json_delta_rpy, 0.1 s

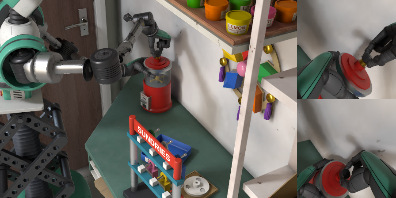R 570 -40 270, 1 0 -100, 84 55 1, 12, tips 16 28 124, 15 66 126, 7 44 68, -10 40 60, -21 40 55. L 567 -40 190, 84 -51 -17, -52 -85 0, 96, tips 15 14 122, 21 -111 120, 4 -110 124, -12 -110 120, -29 -104 102. Base. Camera 72 -1568 1147, 24 79 -57, 96 -29 0

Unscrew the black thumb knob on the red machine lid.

{"right": {"position": {"x": 0.3, "y": 0.7, "z": -0.6}, "rotation": {"roll": -0.3, "pitch": 0.0, "yaw": 10.2}, "grip": 0.00, "middle": {"middle_x": 0.0, "middle_y": 0.1, "middle_z": -1.9}, "ring": {"ring_x": 0.0, "ring_y": 0.9, "ring_z": -1.7}, "little": {"little_x": -0.3, "little_y": 1.1, "little_z": -1.3}}, "left": {"grip": 0.99}}
